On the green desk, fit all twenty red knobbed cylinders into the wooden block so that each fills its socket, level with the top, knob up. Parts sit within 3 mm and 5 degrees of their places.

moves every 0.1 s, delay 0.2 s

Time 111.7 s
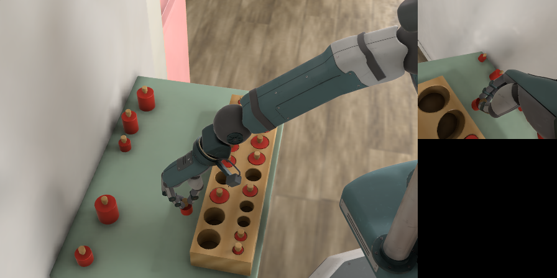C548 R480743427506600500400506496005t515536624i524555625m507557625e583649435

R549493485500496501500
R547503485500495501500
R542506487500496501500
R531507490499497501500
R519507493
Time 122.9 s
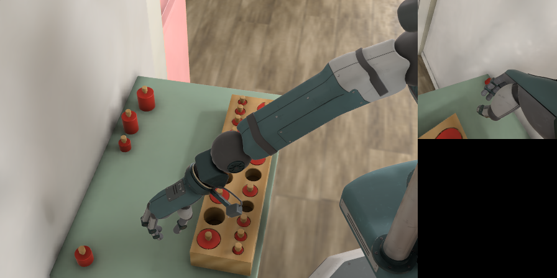C548 R466741406491600499402491482021t515529624i524565625m506565625e574655429

R447506498500502500500
R448506497
R451506497
R457506498499501501500
R470507499
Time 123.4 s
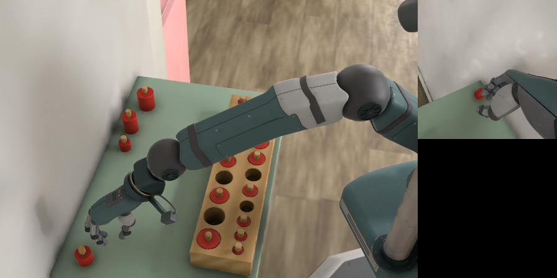C548 R438744405493600499402493484021t515529624i524565625m506565625e552675426

R481508500
R491505500500500501500
R497504500
hold
hold
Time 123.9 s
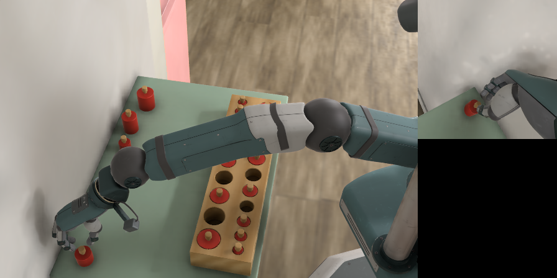C548 R426748404493600499401492485021t515529624i524565625m506565625e545687426

hold
R500508501t500504500i500497500m500496500
R500515501
R500516500t500504500m500495500
R500511500t500504500i500497500m500495500
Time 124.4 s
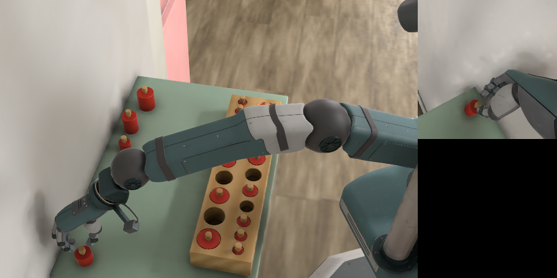C548 R426750405492600499401492485018t515530624i524564625m506563625e544687426

R500505500i500497500m500495500
Rt500503500i500497500m500495500
Rt500499500i500496500m500495500
Rm500501500
Ri500496501
